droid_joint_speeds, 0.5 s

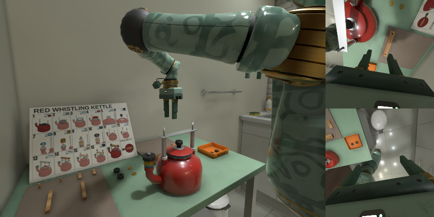R joints 164 51 -138 111 -87 108 -172, 381 -297 411, 3 0 -100, -1 -100 0, 110. L joints 113 38 -110 98 -105 96 118, 481 192 227, -2 0 -100, 100 2 -2, 46. Torso joints 390. Base. Camera -42 570 345, 83 -54 -13, -54 -84 0

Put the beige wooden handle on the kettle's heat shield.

[0.00, 0.00, 0.00, 0.00, 0.00, 0.00, 0.00, 0.00, -0.51, -0.31, -0.03, -0.57, -0.10, -0.37, -0.06, 0.59, 0.000, 0.000, 0.000, 0.000]
